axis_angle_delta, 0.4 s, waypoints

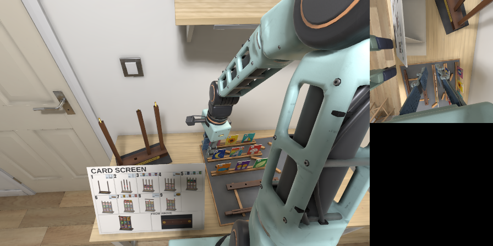R 401 22 259, 5 7 -100, 97 25 7, 25. Base. Camera 0 131 829, 69 -4 -72, -5 -100 0

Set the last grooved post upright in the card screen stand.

position: -4.7 -12.8 -6.2; rotation: 0.96 0.24 -0.13 16.9
base: 0.0 0.0 0.0
